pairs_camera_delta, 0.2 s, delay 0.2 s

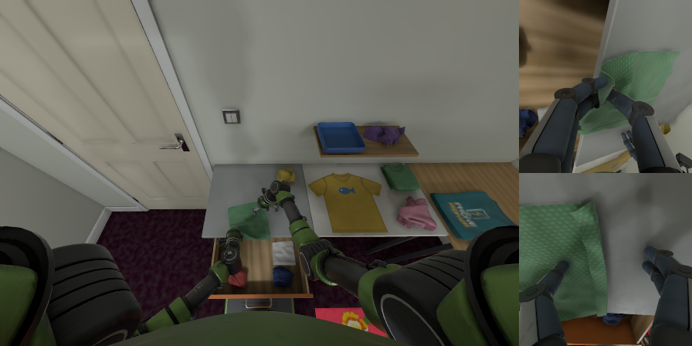R 35 218 995, 3 57 82, 97 -21 11, 107, tips 0 -62 146, 12 61 147, -12 62 147. L -109 320 899, 4 22 97, -18 -96 23, 0, tips 0 0 144, 12 -5 147, -12 -4 147. Base. Head 0 55. Camera 1758, 0 -57 -82

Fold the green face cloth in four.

R: position x=+0 y=+0 z=+1 rotation rx=+0.0 ry=+0.2 rz=-0.1 grip=+1 thumb thumb_x=+0 thumb_y=+0 thumb_z=+0 index index_x=+0 index_y=+1 index_z=+0 middle middle_x=+0 middle_y=+0 middle_z=+0 | L: position x=-2 y=+8 z=-1 rotation rx=+2.4 ry=-0.7 rz=-0.1 thumb thumb_x=+0 thumb_y=-28 thumb_z=-20 index index_x=+0 index_y=+26 index_z=-15 middle middle_x=+0 middle_y=+24 middle_z=-14 | base forward=+0 left=+0 turn_left=+0.0
